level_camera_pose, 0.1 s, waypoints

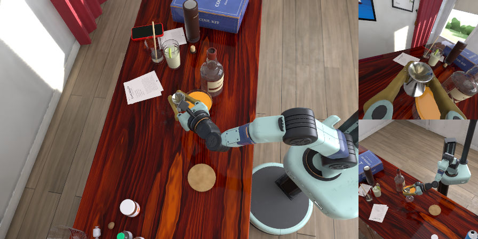R -94 747 425, -54 28 79, 82 0 57, 16. Camera 923, -10 90 42, 99 11 0
R477687356446528579582500557016

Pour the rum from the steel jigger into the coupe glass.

R485688358440528575578499563016
